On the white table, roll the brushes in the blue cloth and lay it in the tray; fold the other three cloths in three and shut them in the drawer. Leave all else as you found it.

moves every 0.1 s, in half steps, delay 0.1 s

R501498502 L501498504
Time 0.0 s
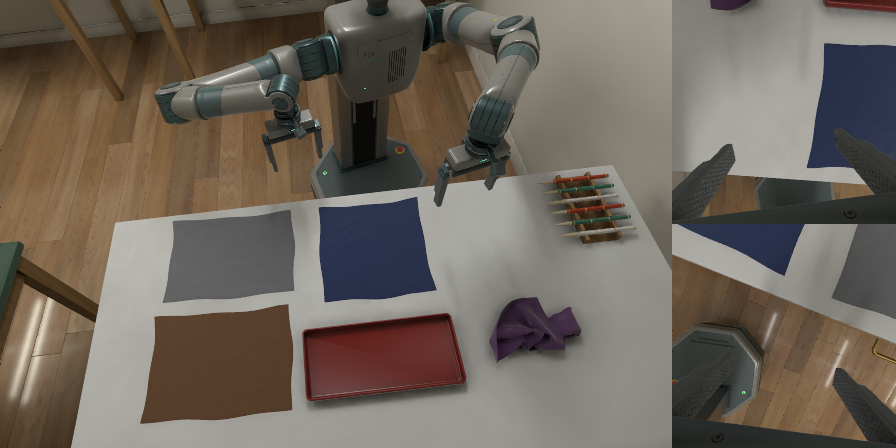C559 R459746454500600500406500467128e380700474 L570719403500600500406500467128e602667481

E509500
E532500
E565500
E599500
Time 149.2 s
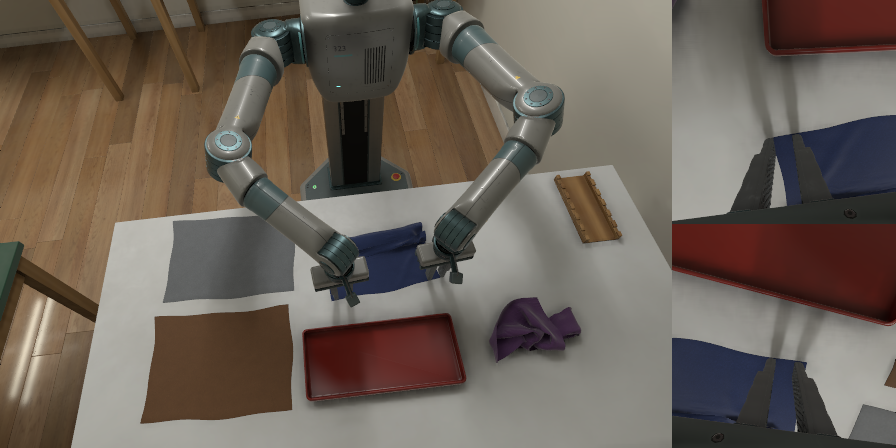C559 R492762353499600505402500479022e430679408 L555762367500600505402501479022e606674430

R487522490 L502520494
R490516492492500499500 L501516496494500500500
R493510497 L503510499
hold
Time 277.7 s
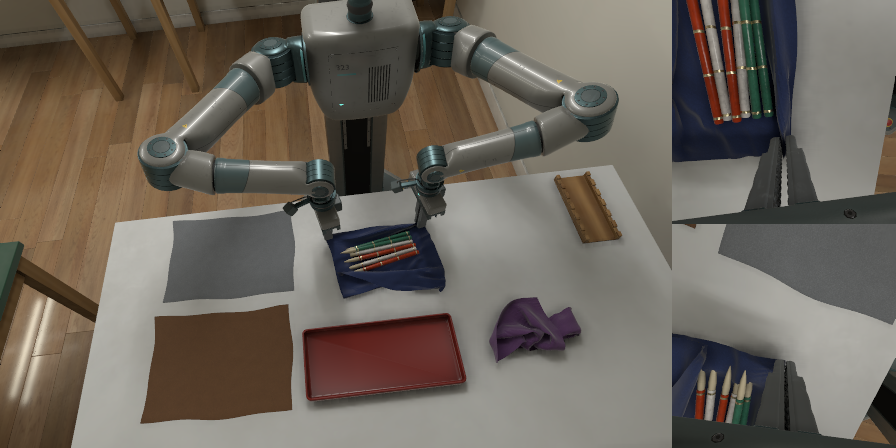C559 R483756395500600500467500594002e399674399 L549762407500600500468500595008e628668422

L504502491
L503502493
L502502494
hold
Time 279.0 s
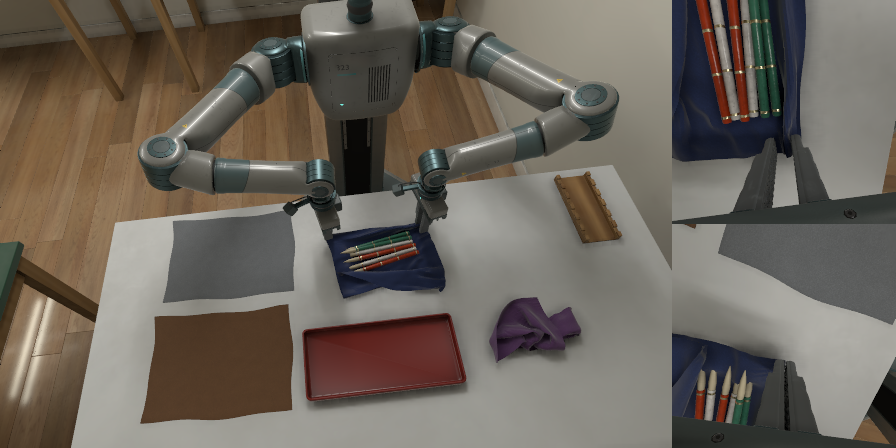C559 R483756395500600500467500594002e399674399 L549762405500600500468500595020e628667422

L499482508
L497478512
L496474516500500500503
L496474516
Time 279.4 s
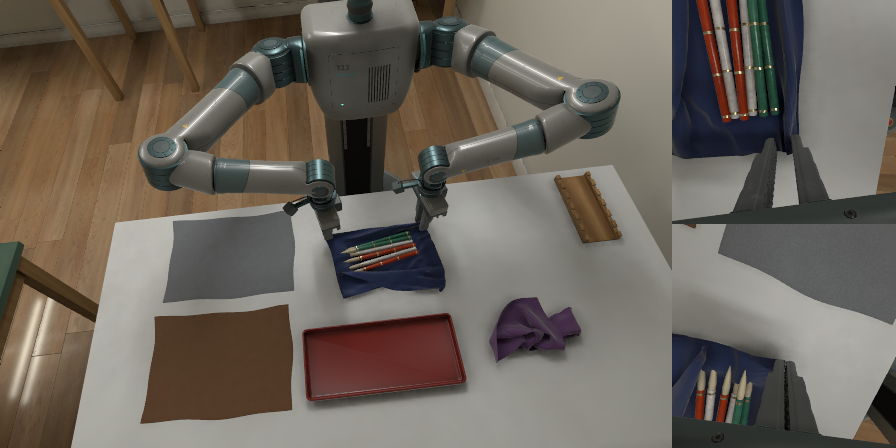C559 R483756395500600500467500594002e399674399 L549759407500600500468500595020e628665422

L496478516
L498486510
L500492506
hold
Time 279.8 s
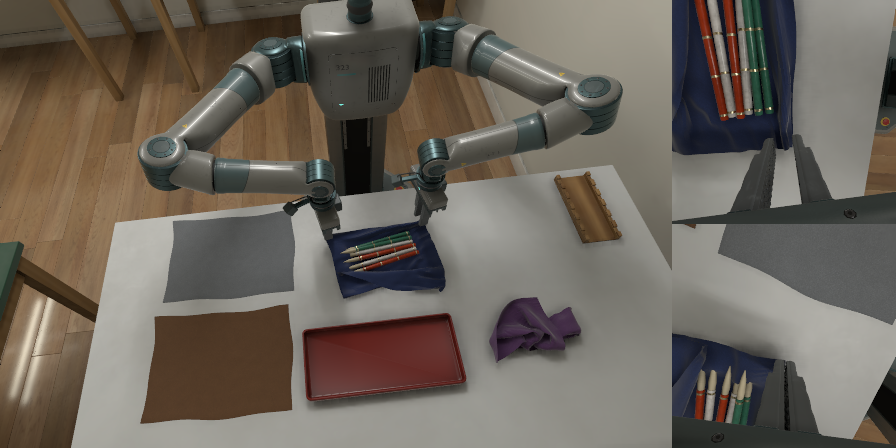C559 R483756395500600500467500594002e399674399 L548756408500600500468500595023e628664423

hold
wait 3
L496506509500504500500
L493514517502508501497
L488522525504512500500
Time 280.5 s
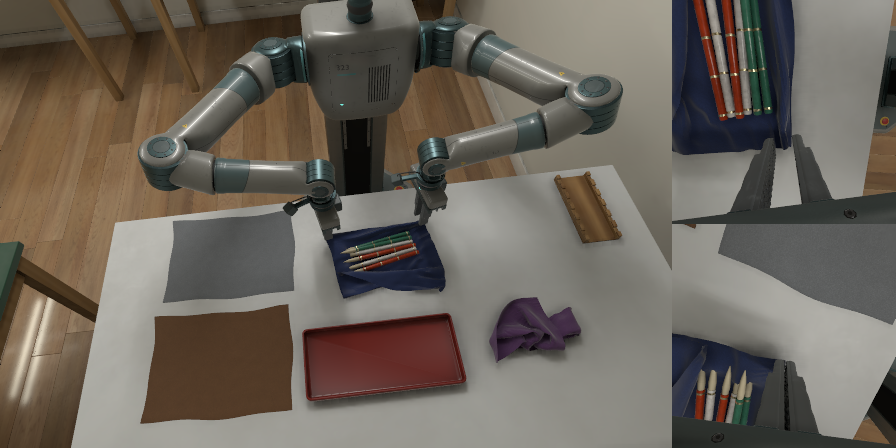C559 R483756395500600500467500594002e399674399 L548757409500600500469500595020e628664423

L487528527504514500500
L487528527504514500500
L489528522504510501500
L493524517
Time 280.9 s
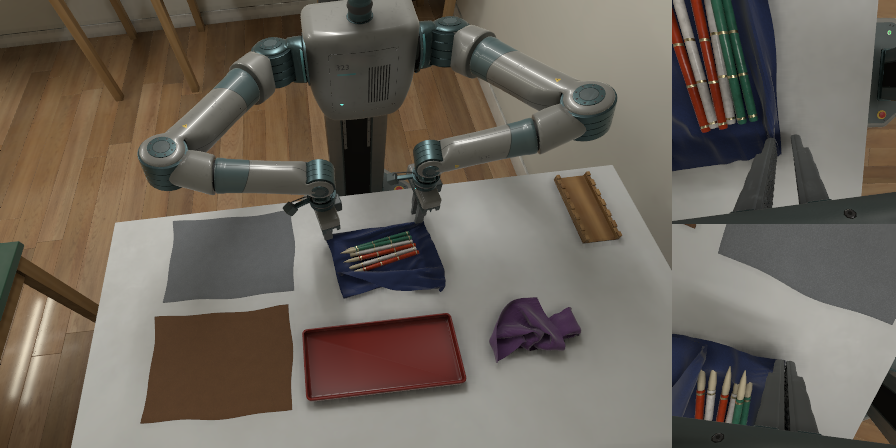C559 R482756395500600500467500594002e399674399 L546761413500600503476497597020e626667420

L496520511
L500516506500502500500
L500514504
L500512504
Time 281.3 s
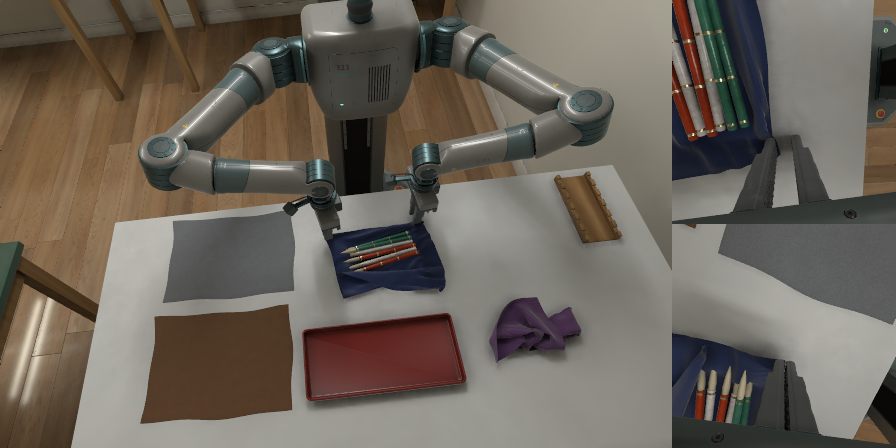C559 R483756395500600500467500594002e399674399 L546764414500600503478497597020e626670420

L499510502
L499506502
hold
hold
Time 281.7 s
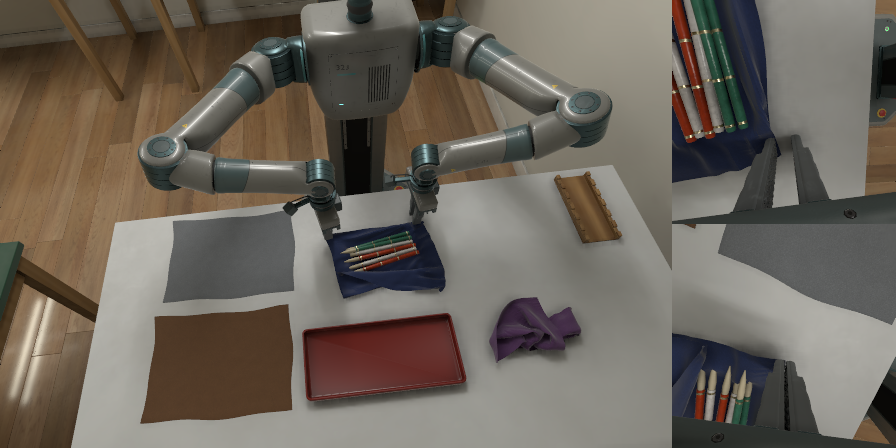C559 R483756396500600500467500594002e399674399 L546765414500600503478497597020e626670419

L500506506
L498506510
L496506516502498501500
L494506519
L495506524502498501500
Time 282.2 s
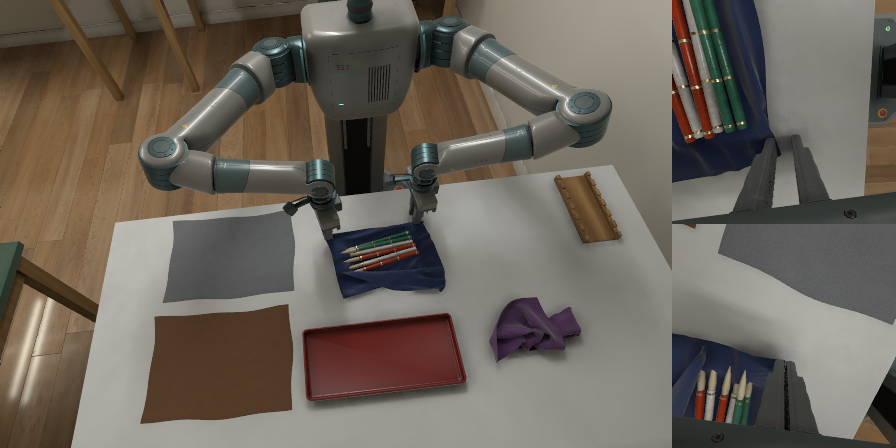C559 R483756395500600500467500594002e399674399 L545765415500600502477498597021e625670419

L494506526502498501500e497502497
L496506526502496501500
L496506526
L496506526
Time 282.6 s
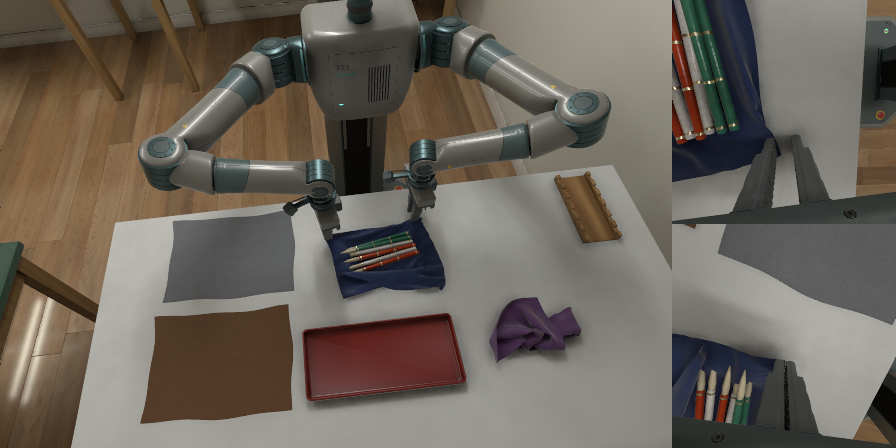C559 R482756395500600500467500594002e399674399 L544765418500600502476498597021e624670419

L495506524502498501500
L496506520
L497506518502498501500
hold
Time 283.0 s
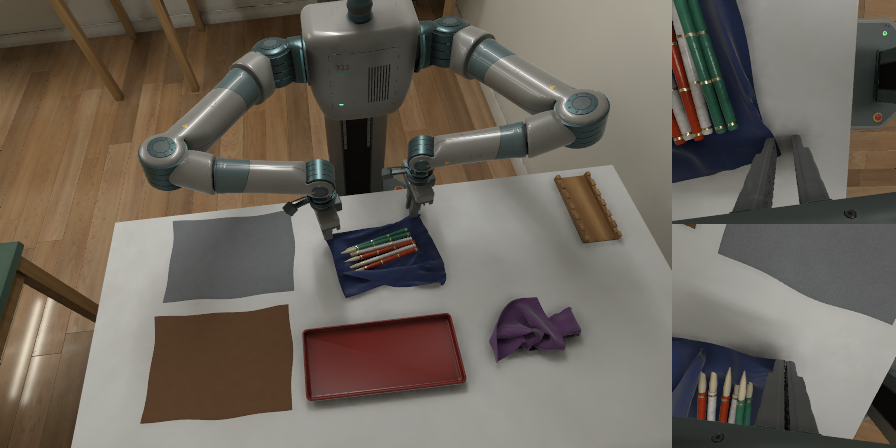C559 R482756395500600500467500594002e399674399 L544765421500600502475498597021e624670418

hold
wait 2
L502502505
L502500501500500500500
L503496497
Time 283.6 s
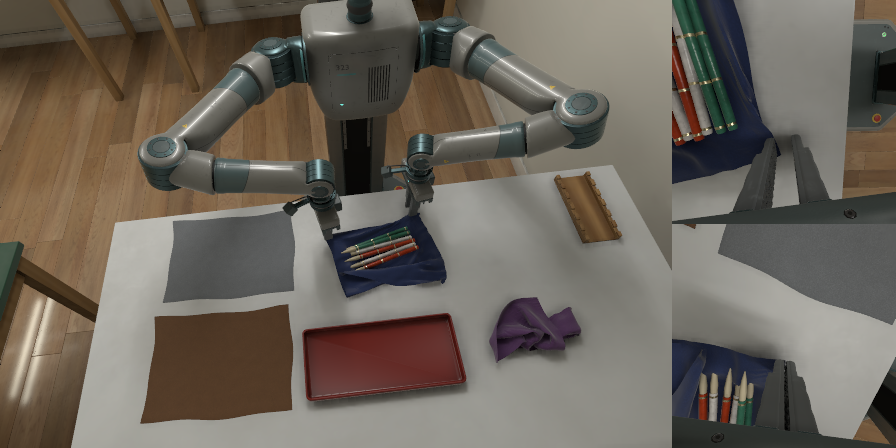C559 R482756395500600500467500594002e399674399 L543765421500600502474498597020e624670418

L504490495498500499500
L504488495496500499503
L504488495496500499503
hold
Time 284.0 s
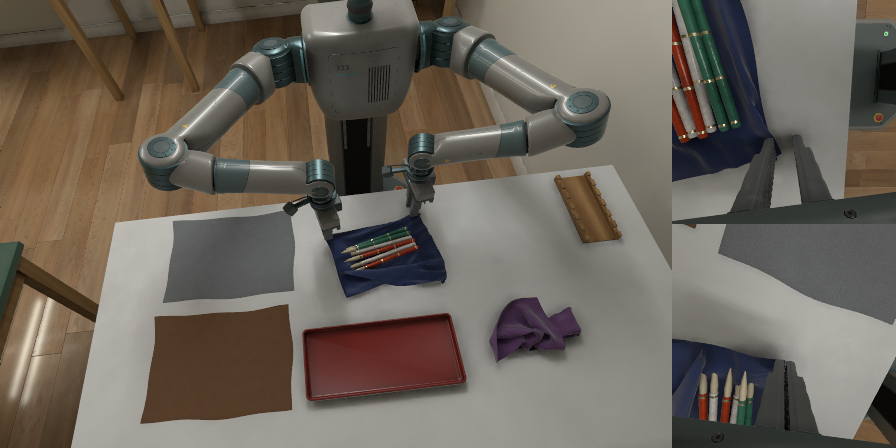C559 R483756395500600500467500594002e399674399 L544764420500600500474500597023e624669419

hold
hold
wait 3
L501498496499490502497
L503498493499482502500
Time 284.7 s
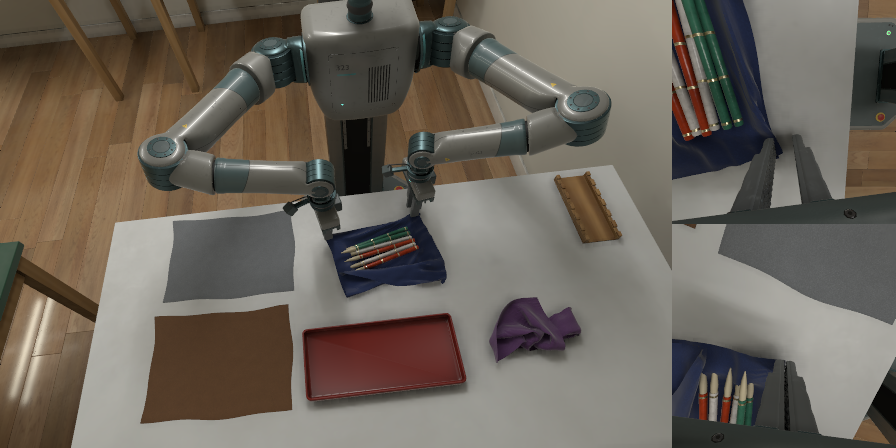C559 R483756395500600500467500594002e399674399 L544763420500600500474500597023e624668419

L504500489500478500500
L504500489500478500500
L504502491500484500500
L502506494
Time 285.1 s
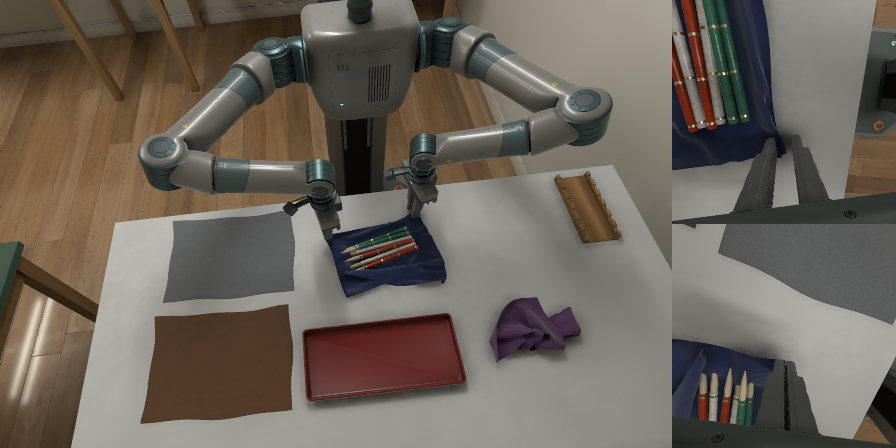C559 R483756395500600500467500594002e399674399 L545763418500600500464500593020e625669419

L501508498
L500512500
L499510502
L499510502
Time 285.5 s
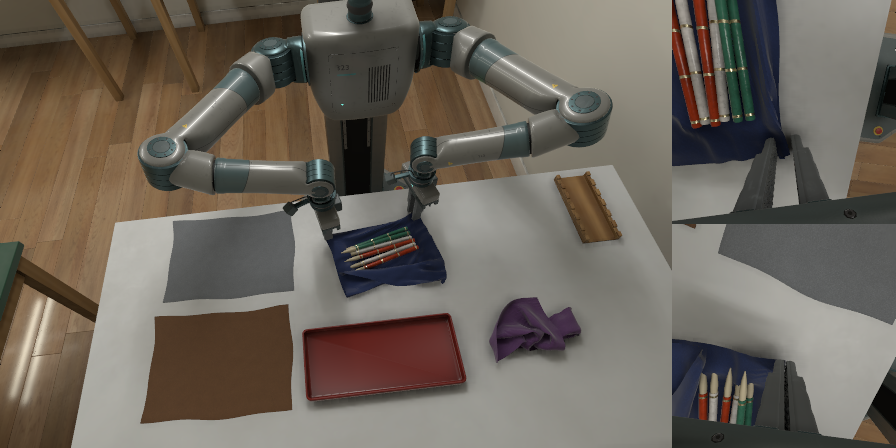C559 R483756395500600500467500594002e399674399 L545765417500600500461500592020e625670419

hold
hold
hold
L503504499500500500490
L504504495500500500480
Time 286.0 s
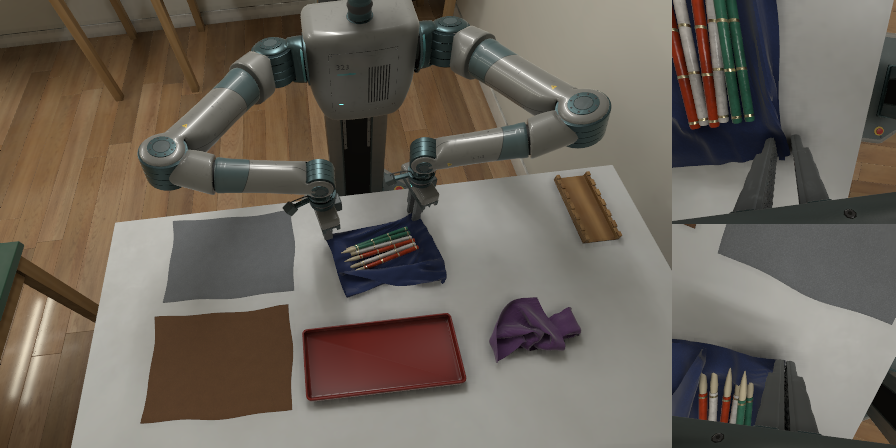C559 R483756395500600500467500594002e399674399 L545765417500600500461500592020e625671419

L505504493
L504506495
hold
hold
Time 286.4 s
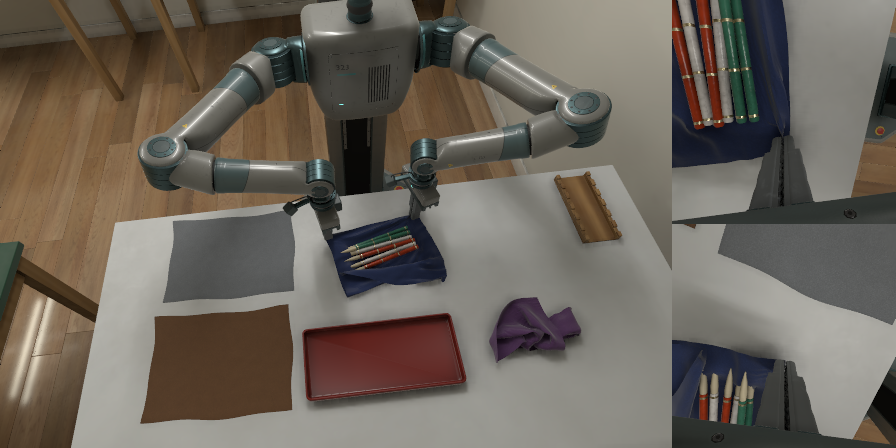C559 R482756395500600500467500594002e399674399 L545765416500600500461500592002e626671419

hold
L503498499500502500500
L503492497500504500500
L505484498500506500500
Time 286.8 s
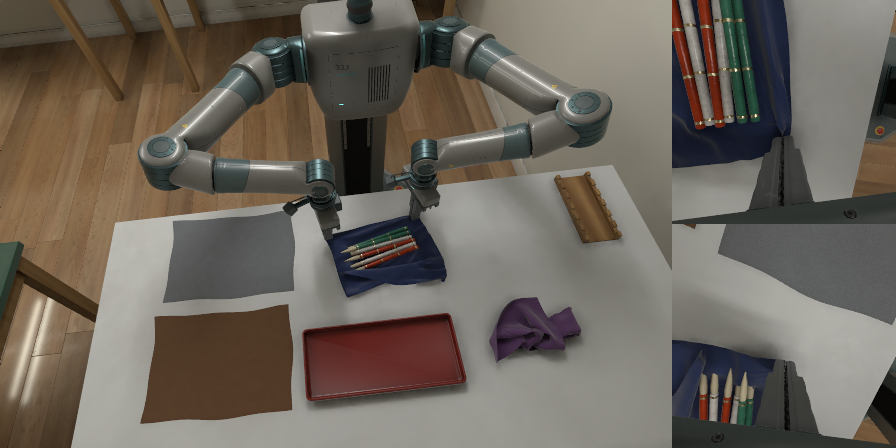C559 R482756395500600500467500594002e399674399 L546765416500600500462500592002e626670420

L505478498500506500500
L505476498e506478507
L506476496498504499500
L507476494
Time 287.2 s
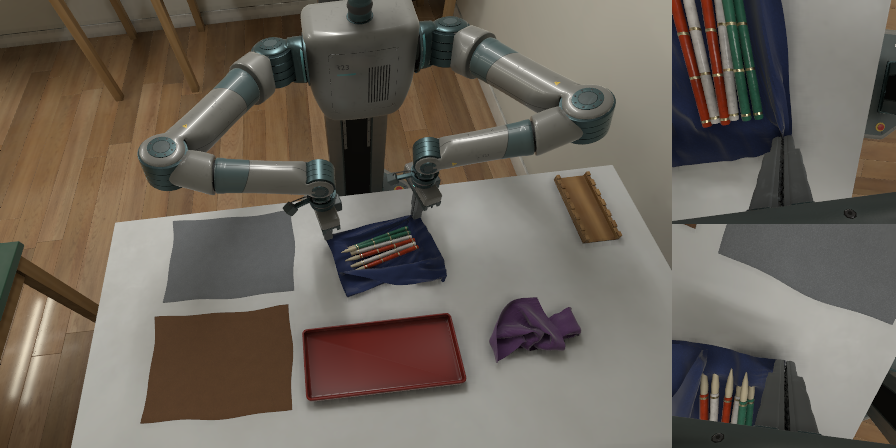C559 R483756395500600500467500594002e399674399 L546762415500600500464500593002e627667421

L507478494500504500500
L507480494
L507484494
hold
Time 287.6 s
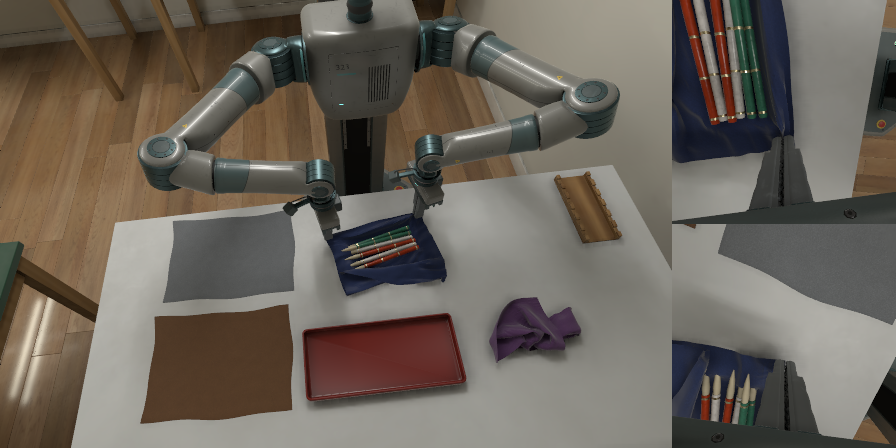C559 R483756395500600500467500594002e399674399 L547759414500600500466500594002e628666422

hold
hold
hold
R501496498 L500498500503500499500
R504494495502502501500 L501496498506500500500
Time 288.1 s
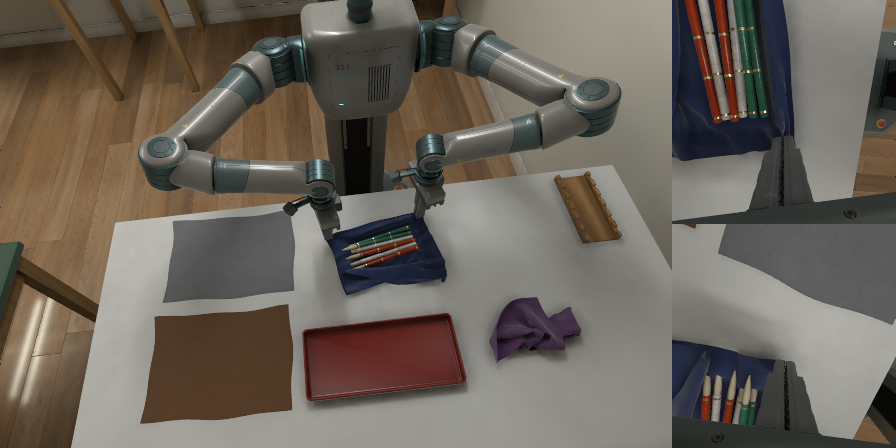C559 R483756395500600500467500594002e399674399 L548758413500600500466500594002e628665422

R506492491 L502496494510500502500
R506490490504500501500 L503494493512502503500
R507488488504500500500 L505494493512502503500
R507488488504500500500 L503494493514502502500
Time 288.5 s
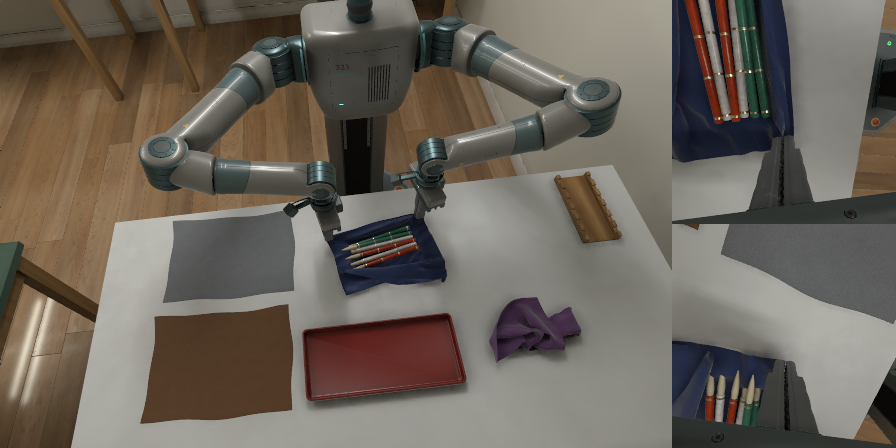C559 R483755394500600502468498595002e400673399 L548758412499600505466495594002e629666423

R506488485504500500500 L503494493514502502500
R506488485504500501500 L504496491517502500500
R507488483506500502500 L504496489516502502500
R509490484506500500500 L504496489518500503500
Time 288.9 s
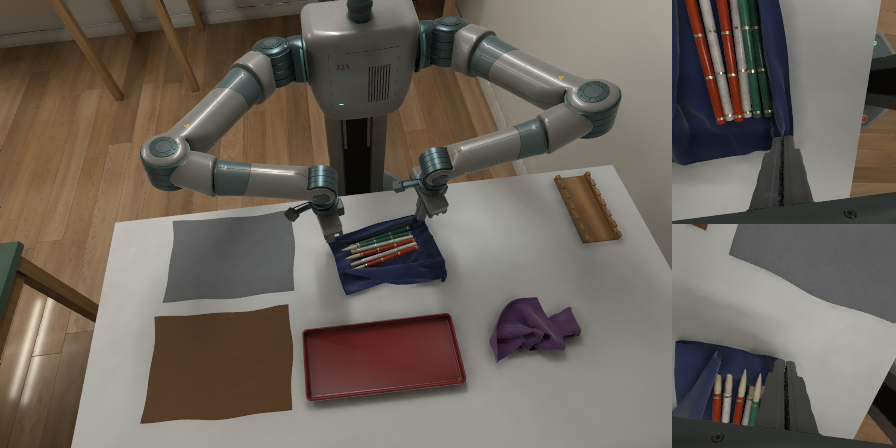C559 R484754391500600504468496595002e402673398 L549757411498599514468486594002e629667422

R509492484506500500500 L504496491518500503500
R507494483506500500500 L504496491518500503500
R507496483506500500500 L504496491519500501500
R507500483508500501500 L506498491519500501500
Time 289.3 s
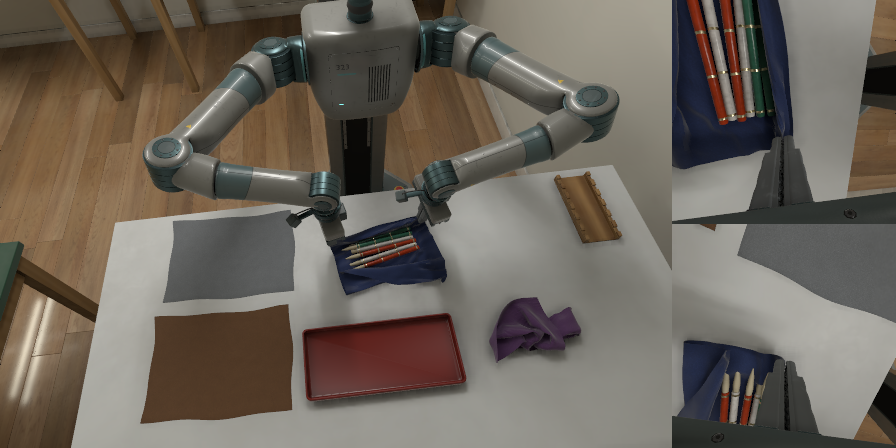C559 R486753388499600508468492594002e404673397 L549757409497597524468476592002e628669421

R507504483510500502500 L504500491521500502500
R507508481512500503500e524508488 L504502491523500503500
R508510480514500502500e524510488 L504504489525500503500
R508512480514500502500 L504504489526500504500
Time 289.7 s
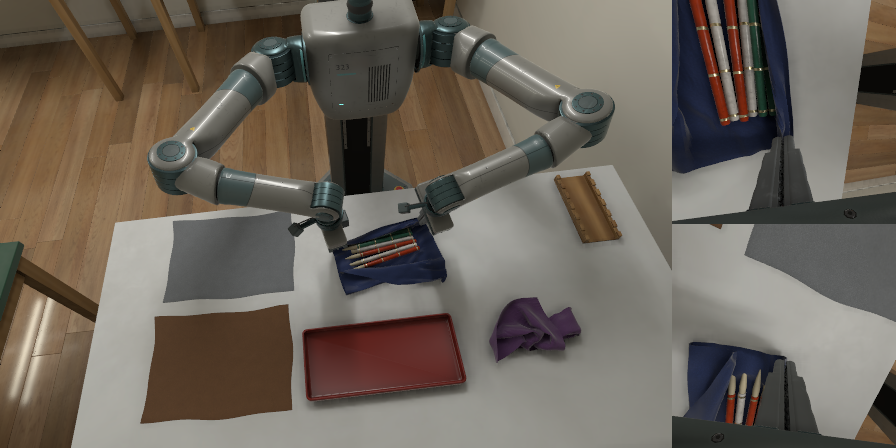C559 R487753385498599514468486594002e407674396 L550757407496593535468465588002e626673420

R508514480516500502500 L504504489526500504500
R508514480516500502500 L504504489527500502500e473528481
R507516481516500502500 L504504489525500502500e471530480
R507516481514500502500 L504506491525500502500e468528478
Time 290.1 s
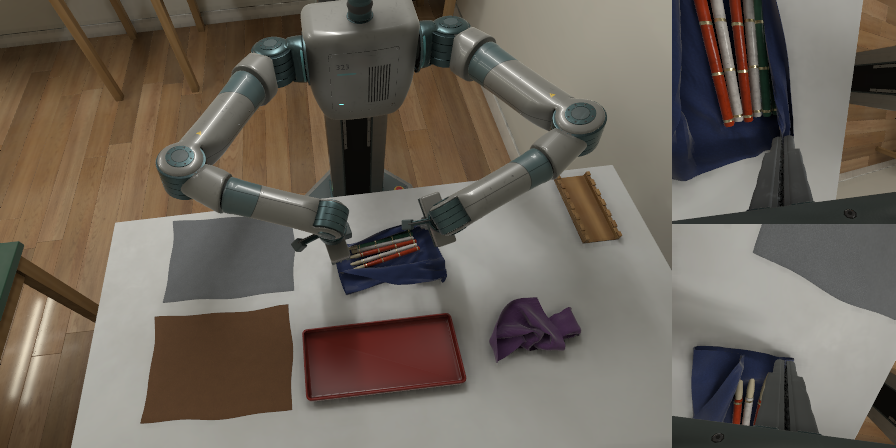C559 R488756381497597523468477592002e411677394 L551758405494587549469452582002e623678417

R505514483513500501500 L504504491523500503500
R503512486513500501500 L503504493520500504500
R504510489510500502500 L502502494516500502500
R504508491508500501500 L501502496513500501500
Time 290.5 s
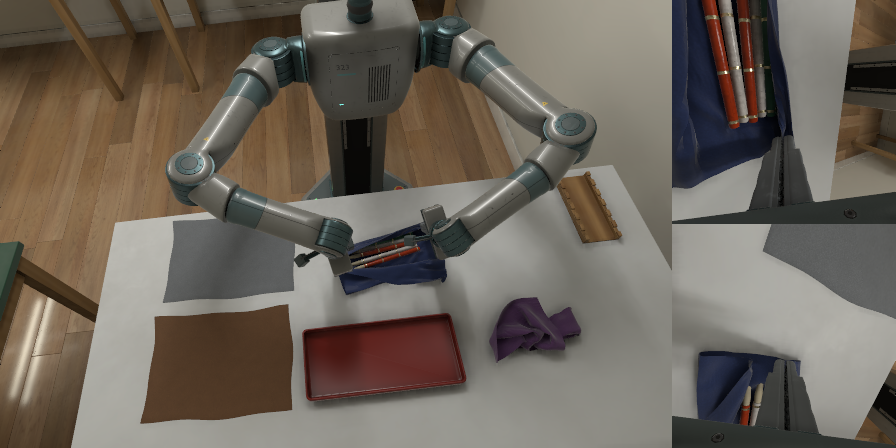C559 R489758379497595531468470590002e415680392 L551759403492580560470441575002e620682415

L503502499508500501500
L502500501
hold
hold
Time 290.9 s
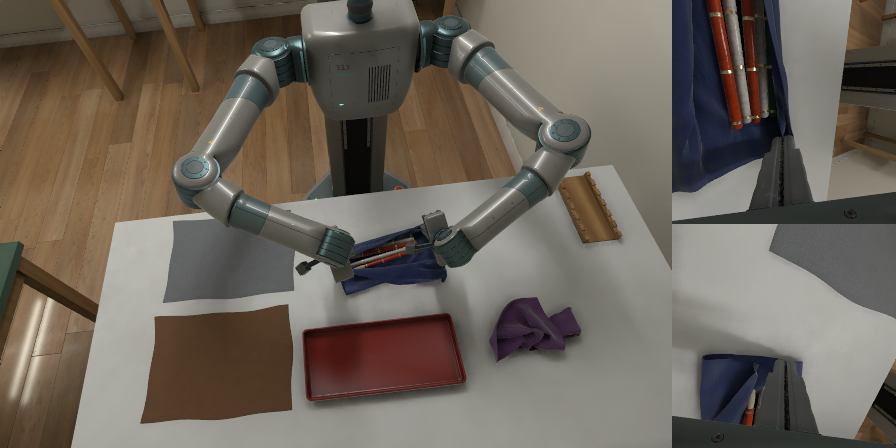C559 R489759377496594533468467589002e416681392 L552759402492577563470437572002e618683414

hold
hold
hold
R501498503502500501500
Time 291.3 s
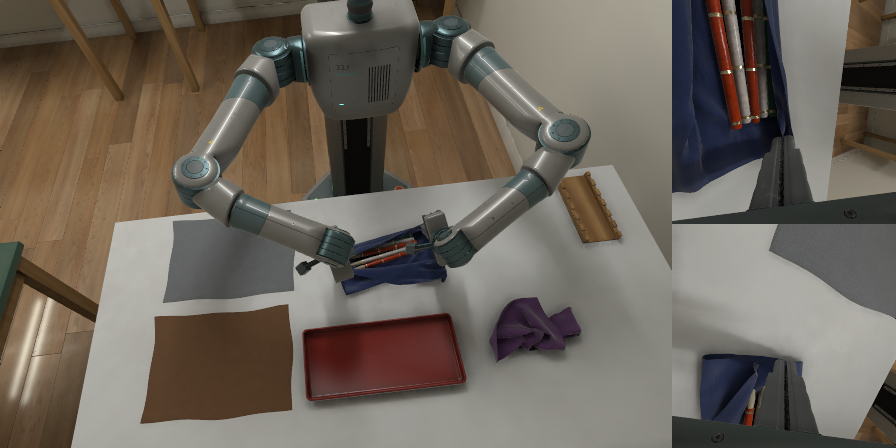C559 R489759377496594533468467589002e416681392 L552759402492577563470437572002e618683414

hold
hold
hold
R499498502
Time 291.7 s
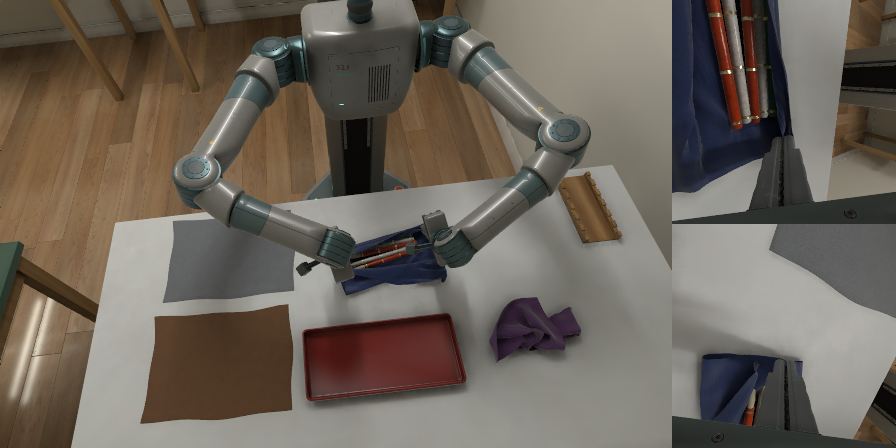C559 R489759377496594534468466589002e417681392 L552759402492577563470438572002e618683414

hold
R499498502500500500510 L499498502500500500510
R499498502500500500505 L499498502500500500504
R500496500500500500497 L500496500500500500507
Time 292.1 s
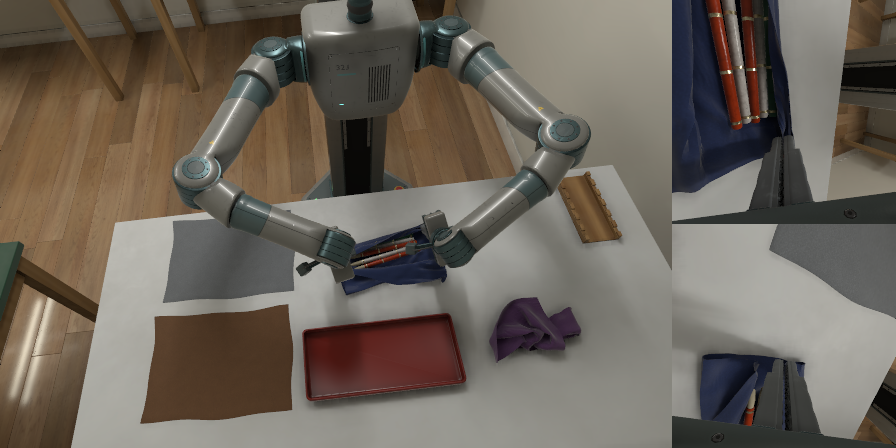C559 R489759377496594534468466589011e417681392 L551759402492577563470437572012e618683414

R500494500
R500494500498500499504 L500494500500500500505
R500492500 L500492500
R500492500500500500504 L501490498500500500504
